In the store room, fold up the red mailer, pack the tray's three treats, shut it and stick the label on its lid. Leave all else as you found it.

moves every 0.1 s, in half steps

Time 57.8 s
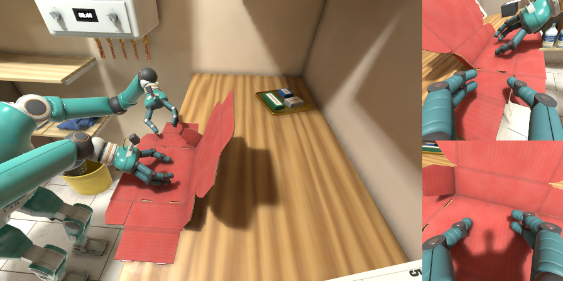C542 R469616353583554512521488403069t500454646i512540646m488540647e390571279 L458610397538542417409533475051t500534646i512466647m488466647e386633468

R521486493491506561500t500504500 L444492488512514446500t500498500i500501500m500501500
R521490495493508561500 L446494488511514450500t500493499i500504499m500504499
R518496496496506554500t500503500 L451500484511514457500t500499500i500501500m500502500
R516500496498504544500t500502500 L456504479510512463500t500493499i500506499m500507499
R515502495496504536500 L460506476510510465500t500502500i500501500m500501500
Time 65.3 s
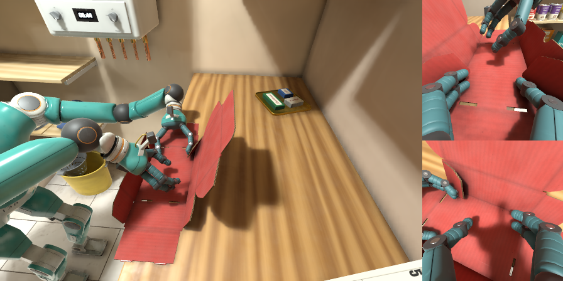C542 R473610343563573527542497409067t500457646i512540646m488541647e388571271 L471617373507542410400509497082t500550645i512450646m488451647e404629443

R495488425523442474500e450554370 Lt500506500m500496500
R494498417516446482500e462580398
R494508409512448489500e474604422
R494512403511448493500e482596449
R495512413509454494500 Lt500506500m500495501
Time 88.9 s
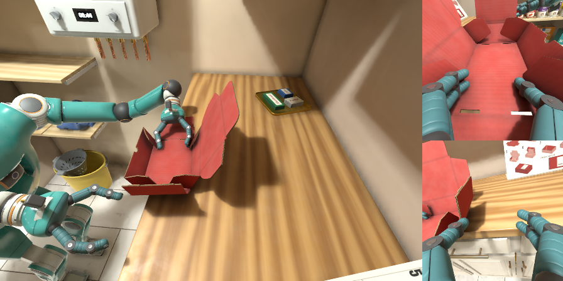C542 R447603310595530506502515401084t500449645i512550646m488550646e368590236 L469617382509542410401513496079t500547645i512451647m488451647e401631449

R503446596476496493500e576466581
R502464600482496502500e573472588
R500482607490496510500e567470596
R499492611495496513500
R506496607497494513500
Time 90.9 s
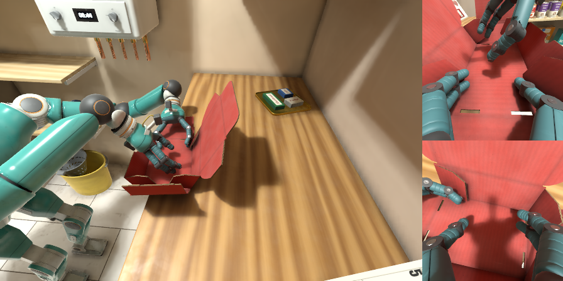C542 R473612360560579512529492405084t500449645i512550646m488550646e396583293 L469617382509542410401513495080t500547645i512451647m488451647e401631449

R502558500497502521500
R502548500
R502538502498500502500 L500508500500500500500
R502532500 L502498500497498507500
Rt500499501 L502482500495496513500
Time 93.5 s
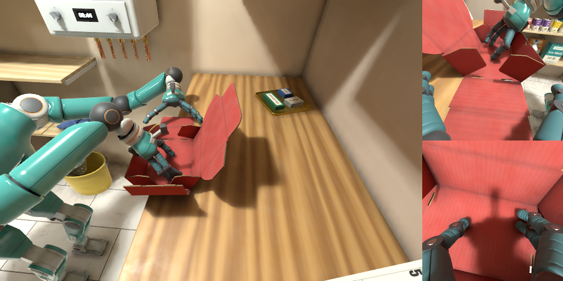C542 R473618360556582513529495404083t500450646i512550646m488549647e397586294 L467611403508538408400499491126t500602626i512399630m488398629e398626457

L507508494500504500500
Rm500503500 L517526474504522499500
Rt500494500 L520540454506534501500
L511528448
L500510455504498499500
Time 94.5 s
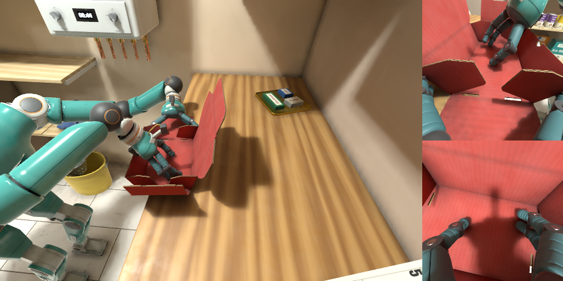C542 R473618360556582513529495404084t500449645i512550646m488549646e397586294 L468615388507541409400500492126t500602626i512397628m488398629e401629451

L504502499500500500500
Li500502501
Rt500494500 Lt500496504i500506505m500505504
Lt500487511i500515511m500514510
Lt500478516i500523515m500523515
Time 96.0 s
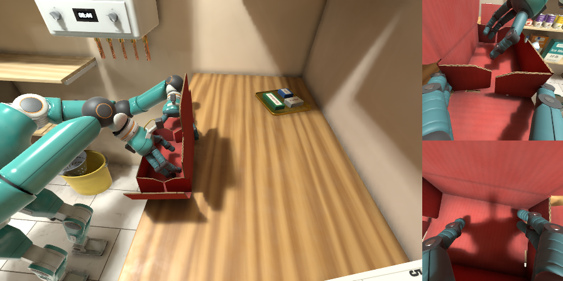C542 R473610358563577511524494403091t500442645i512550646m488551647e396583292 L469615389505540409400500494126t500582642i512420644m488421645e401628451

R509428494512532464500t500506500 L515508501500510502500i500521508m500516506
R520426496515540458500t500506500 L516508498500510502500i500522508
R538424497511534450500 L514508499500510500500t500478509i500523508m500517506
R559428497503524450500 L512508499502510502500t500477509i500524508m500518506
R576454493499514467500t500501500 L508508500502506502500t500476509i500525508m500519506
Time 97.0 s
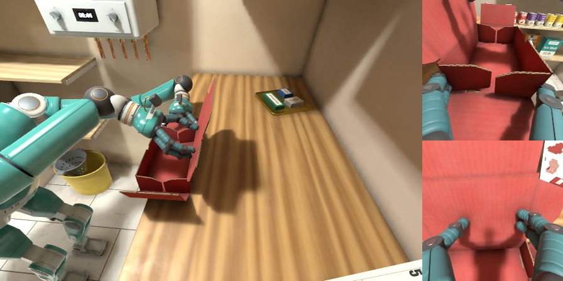C542 R486589355590543495495500400085t500448645i512550646m488550646e394578298 L473615389498540409400500502126t500582642i512422644m488422645e406622445

R403514487499498494500 Li500531509m500524508
R402514483501498494500 Lt500472510m500525508
R414514462501500494500 Lt500471510i500532509m500526507
R424516437501502494500 L500508500i500533508m500526507
R430518426502502491500 Lt500470511i500533509m500527507
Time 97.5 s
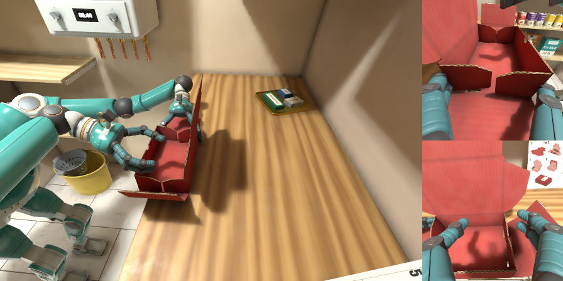C542 R464592344593536496495501400085t500449645i512550646m488550646e392577277 L473615389497541409400500503126t500583642i512423645m488423645e406621445

R432516425502502491500 Lt500469511i500534509
R430516426500502492500 Lt500468511i500534509m500527507
R430516426500504492500e460502423 Lm500527507
R429518424502504489500e454504424 Lt500467511i500535508m500528507
R436522424504502491500 Lt500466512i500535509
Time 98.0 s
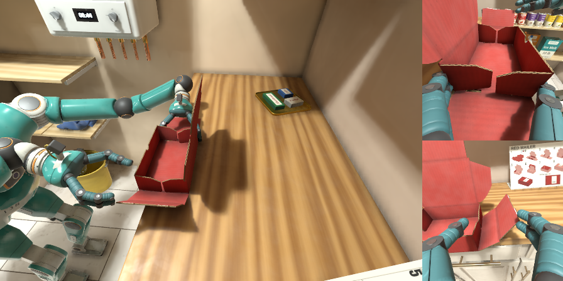C542 R446595324596527495494503400085t500449645i512550646m488550646e382579255 L473615389497540409400500503126t500584641i512423645m488424646e406621444

R456536422512502499500 Li500536509
R478552421522504505500 Lt500465512m500529508
R490562418527504508500 Lt500464512i500537509
R491556426524504507500 Lm500530507
R494534456513502505500 Lt500463512i500538508
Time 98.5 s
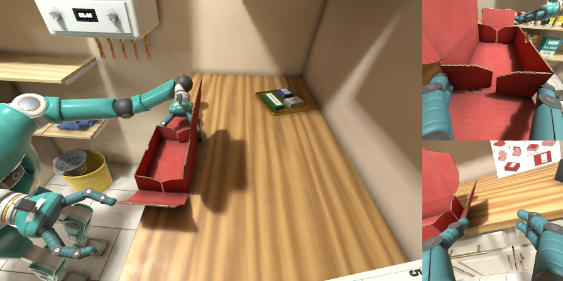C542 R441608304595532497490522403085t500449645i512550646m488550646e367588235 L473615389498540409400500503126t500584641i512424646m488424646e406622445

hold
Lt500462512m500531507
R500500500 Li500538508
R506502499502500500500t500505500i500494500m500494500 Li500539508
R524506499508502498500t500512500i500487500m500487500e504502501 Lm500531507
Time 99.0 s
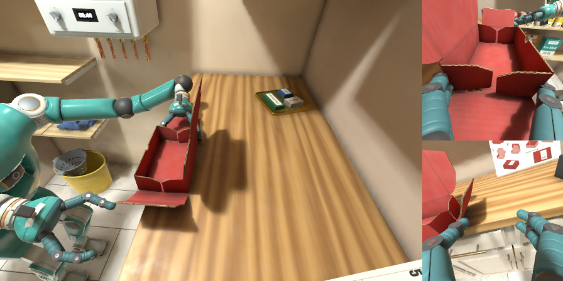C542 R442609304595532498490524403080t500451645i512548646m488548646e365588233 L473615389498540409400500503126t500584641i512424646m488424646e406622445

R543510499516502498500i500487500 Lm500532507
R551512499518502498500t500508500i500487500m500488500 Li500540508
R548508503520502496500t500504500i500488500m500488500
R537492527532506495500t500509500i500494500m500490500 Lm500533507
R523478548542510497500t500510500i500495500m500495500 Li500541508
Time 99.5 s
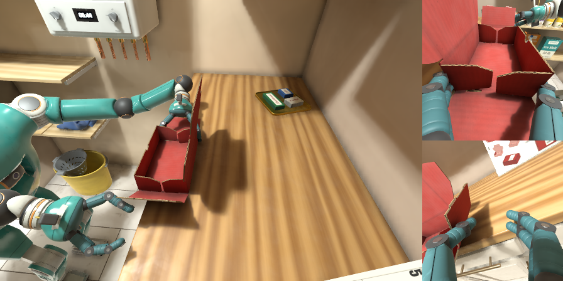C542 R453609307595530501487546412050t500464646i512531646m488530646e369592236 L473615389498541409400500503126t500584641i512424646m488425646e406622445

R514476560548510495500t500501500i500499500m500499500e546510541
R512480561551512497500t500508498i500490499m500492499
R509486559552512496500t500517495i500483496m500484496 Lm500534507
R512490561551510499500t500522493i500481495m500481495 Li500542508
R514492560539506499500t500498502i500504501m500504501
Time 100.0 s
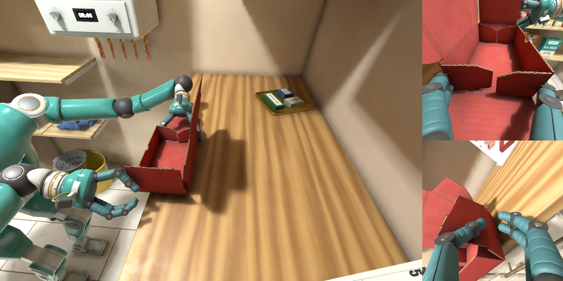C542 R456605324596529505479580443014t500484641i512515643m488515643e381597248 L473615389498540409400500503126t500584641i512424646m488425646e406621445

R518490560521502503500t500488504m500511503
R526486560494492508500t500483506e532480550 Lt500461513
R527486555474486510500t500488503e525462546 Li500543508m500535508
R516492533479490505500
R505498513492494502500
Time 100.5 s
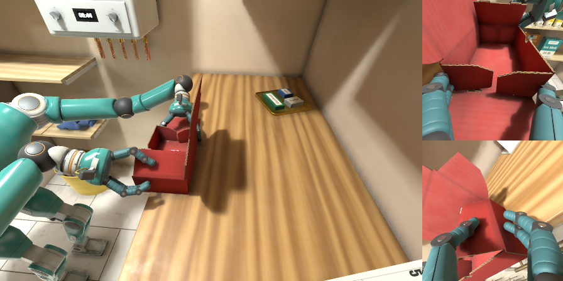C542 R461602336594534508479574437043t500467647i512527646m488528647e388594259 L473615389498540409400500503126t500585641i512425646m488425646e406621444

R500502502498498500500t500497500 Lm500535507
Rt500499499 Li500543508
Rt500500499
R504500501495498503500t500501499
R516500507479490515500t500502500 Lt500460513m500535507
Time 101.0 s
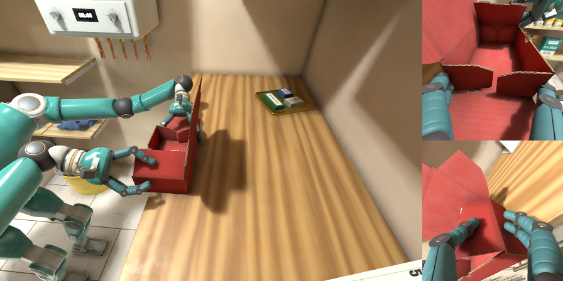C542 R461602336593536509479572434044t500467646i512527646m488528647e388593260 L473615389498540409400500503126t500586640i512425646m488425646e406621445

R525502511461482525500t500502500
R532504513454480531500t500503500
R533510511454478531500 Li500543507
R533518509454478531500t500502500 Lm500536507
R532528507454478531500t500502500 Li500544507
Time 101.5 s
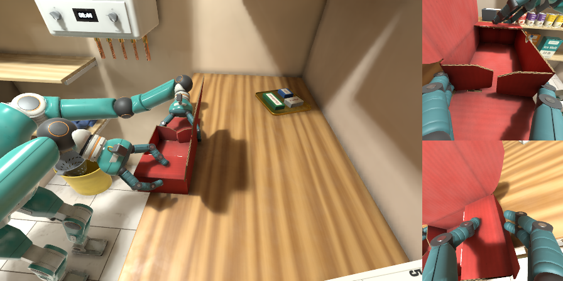C542 R470605340577563505483528406041t500470646i512527646m488528647e391582272 L473615389498541409400500503126t500586640i512426646m488425646e406621444

R527540500455480527500t500502500
R519546492459480519500t500502500
R514548491466482512500t500502500
R509538494473486508500
R505524497
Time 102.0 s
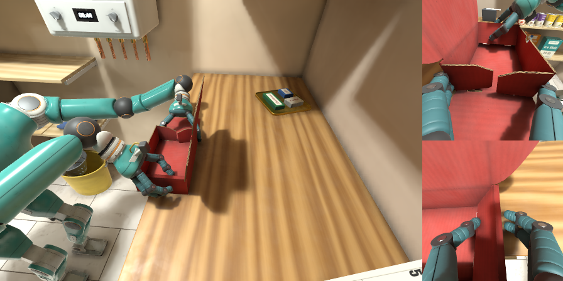C542 R472614339571571498496501400040t500470646i512527646m488528647e393582277 L473615389498540409400500503126t500586640i512425646m488426646e406621445

R503510497494500501500t500502500
R501506496
R501504496
Rt500501500i500496500m500495500
R501504494
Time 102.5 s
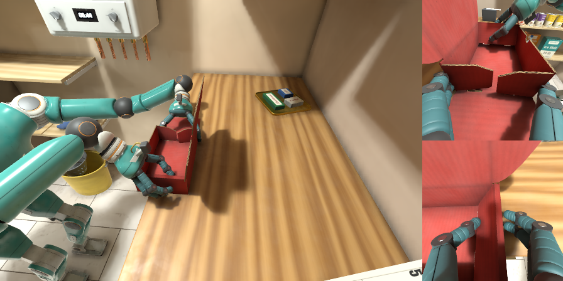C542 R472614339571571497495500400039t500471646i512526646m488526647e393582277 L473615389498540409400500503126t500586640i512425646m488426646e406621445

R502504491t500501500i500496500m500495500 Lm500537506
R502506489t500501500i500496500m500495500
R502506489t500501500i500496500m500495500
R502504489i500496500m500495500
R502504489t500501500i500496500m500495500
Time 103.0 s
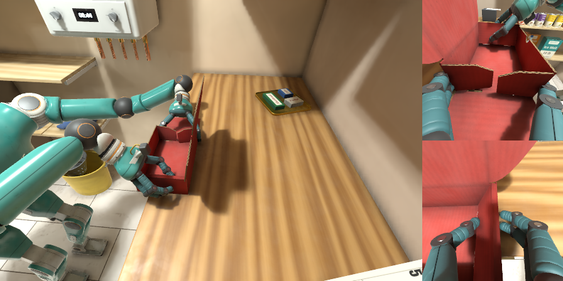C542 R472614338571571497496500400034t500469646i512520646m488519647e393583276 L473615389498540409400500503126t500586640i512426646m488426646e406621445

Ri500496500m500495500
Ri500496500m500495500 Lm500536507
Rt500501499i500496500m500495500
Ri500496500m500495500
Ri500496501m500499500
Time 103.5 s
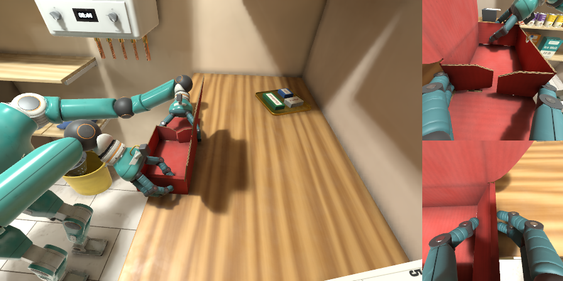C542 R472614337571571497495500400030t500467645i512515646m488513647e393583276 L473615389498540409400500502126t500586640i512426646m488426646e406621445

Rt500501500i500496500m500501500
Rt500501500i500495500
Rt500501500i500499500m500499500
R502502498t500514497i500491496m500489496
R502500498504506499500t500526492i500483492m500481492
R502498498510510500500t500534487i500477488m500476488
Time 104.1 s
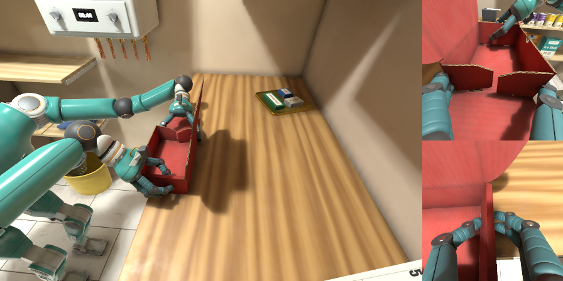C542 R472615336571571496492502400013t500478643i512507645m488508645e393583275 L473615389498540409400500503126t500587640i512426646m488426646e406621445

Rt500523491i500482491m500482491
Rt500516493i500481491m500480490
Rt500516493m500479490
Rt500518493i500481491m500478490 Li500542508
Rt500518492
Rm500479489
Rt500519491i500481490
R500498508504500499500 Lm500536508
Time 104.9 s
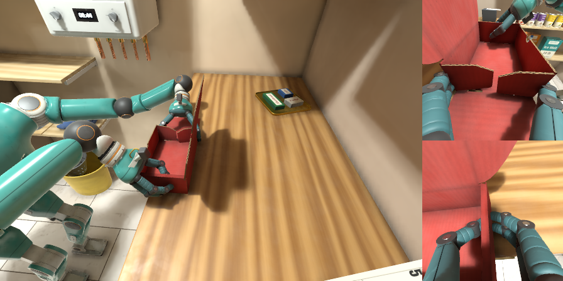C542 R472615336570571496490504401003t500483642i512502644m488504645e393583275 L473615389498540409400500502126t500587640i512426646m488426646e406622445

R499496506504502499500
R499496504504502499500
R500496502504502499500
R500498500506502499500 Lm500536507
R500498498506504499500
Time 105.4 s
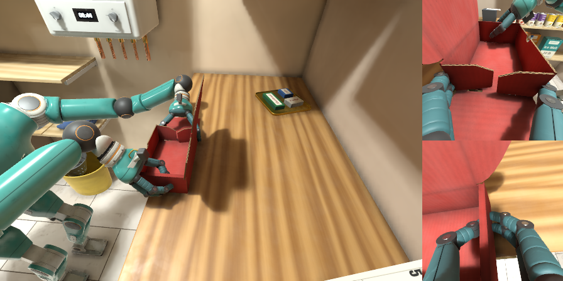C542 R472614335570571497487508401003t500482643i512501644m488503645e393583275 L473615390498540409400500502126t500587640i512426646m488426647e406622445

hold
Ri500484491m500479488
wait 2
R500500500492490500500 Li500543507m500535506
R500502500484482502500
R502504502486486501500
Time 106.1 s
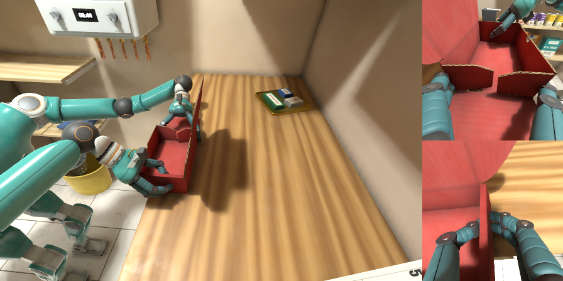C542 R472614335571571497493502400003t500482643i512502644m488502644e392583274 L473615389498540409400500503126t500587640i512426646m488426647e406621445

Rt500519492i500485491m500482490
R500500502t500514495i500488494m500487493
Rt500516493i500485492m500484491
Rt500521490i500482490m500481489 Lt500483509i500513505m500503501
Lt500504497i500481490m500481490
Rt500523489i500480489m500479488 Lt500506495i500479488m500479488
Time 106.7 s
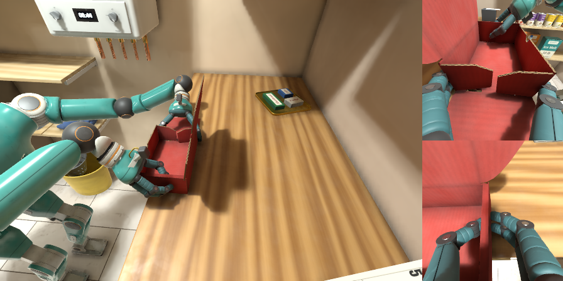C542 R472614335571571496495500400003t500482643i512502645m488502644e392583274 L473615389497541409400500503126t500588639i512418643m488418643e406622445

Lt500506494i500479487m500479487
Li500486490m500489492
Rt500521491i500482491m500481490 Lt500501500i500498499m500499499
Rt500516494i500486493m500485492 Lt500499502i500505503m500504503
Rt500515495m500486493 Li500506505
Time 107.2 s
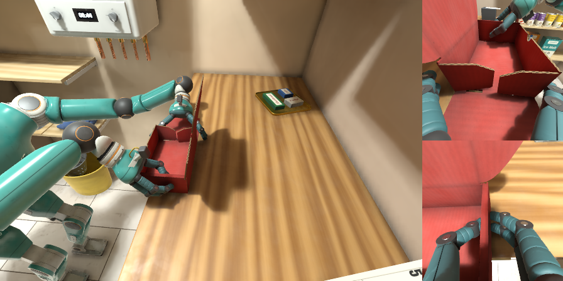C542 R472614335571571497495500400004t500481643i512502645m488501645e392583274 L473616389497541409400499503126t500593636i512405635m488406636e406622444

Rt500516494i500487493
Lt500499500
Li500502501m500501501
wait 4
L498498500
L496498501
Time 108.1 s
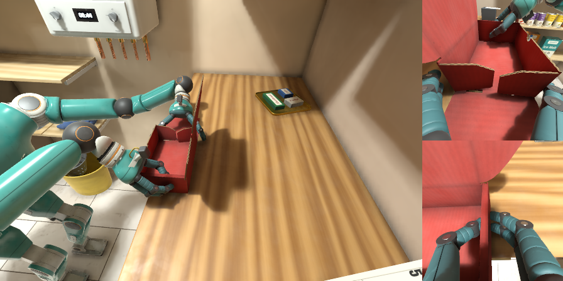C542 R472614335571571497495500400004t500481644i512502645m488501645e392583274 L473615389497541409400499503126t500591636i512409638m488409638e406622445

hold
hold
hold
L499492541500492500500
L497484577500484500500
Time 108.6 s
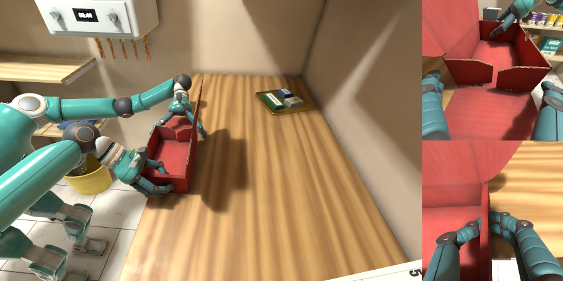C542 R472615335571571497495500400004t500481644i512502645m488501645e392583274 L472614395501541409400499499126t500591636i512409638m488409638e405622447

L498486562
L499496523
L500500500500500500500
hold
hold
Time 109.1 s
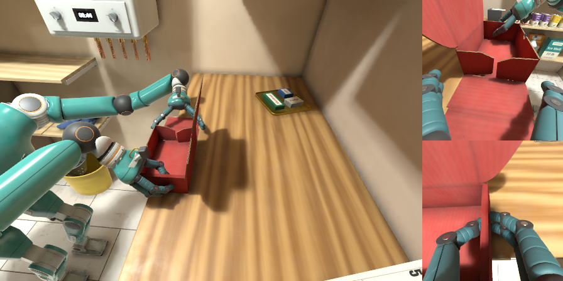C542 R472614335571571497495500400004t500481644i512502645m488501645e392583274 L472613400504541409400500496126t500591636i512409638m488409638e402622452

Lt500498502i500506504m500506504
Lt500486509i500517509m500517509
Lt500493505i500516508m500515508
Lt500486507i500523509m500523509
Lt500471511i500523507m500523507
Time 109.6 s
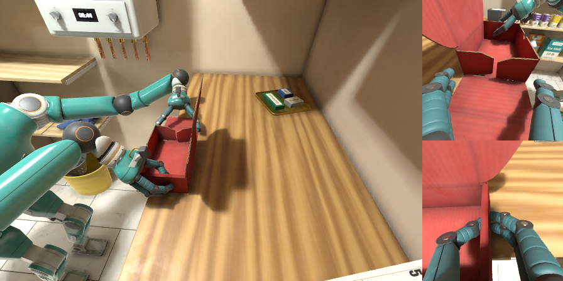C542 R472614335571571497495500400004t500481644i512502645m488501645e392583274 L472613400504541409400500496126t500579644i512429648m488429648e402622452

Lt500471511i500523506m500523506
Lt500470508i500524504m500524504
Lt500471504i500524502m500524502
Lt500477502i500524501m500524501
Lt500481500i500523499m500523499
